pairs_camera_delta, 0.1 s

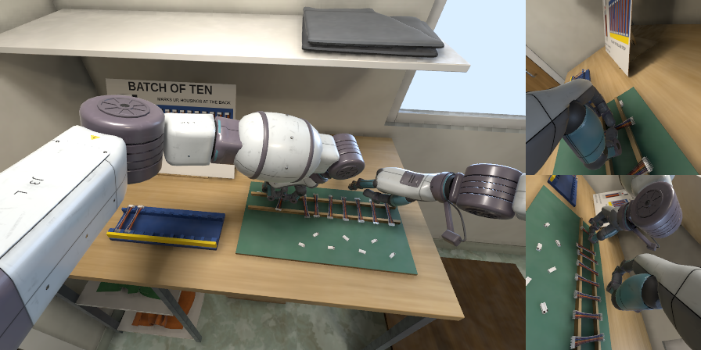R 323 59 692, 10 34 94, -80 -53 27, 0, tips 44 96 117, 40 136 149, 7 50 80. L 53 76 765, -9 68 73, 99 16 -2, 0, tips 24 -45 133, 28 -70 135, 9 -56 79. Base. Head 0 46. Camera 630, 0 -70 -72

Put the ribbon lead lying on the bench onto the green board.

R: position x=-1 y=+0 z=+0 thumb thumb_x=+0 thumb_y=+0 thumb_z=+0 middle middle_x=+0 middle_y=+0 middle_z=+0 | L: position x=+1 y=+5 z=+5 rotation rx=-0.2 ry=+0.2 rz=+0.0 thumb thumb_x=+1 thumb_y=-3 thumb_z=-2 index index_x=+0 index_y=+3 index_z=-2 middle middle_x=+0 middle_y=+1 middle_z=+1 | base forward=+0 left=+0 turn_left=+0.0
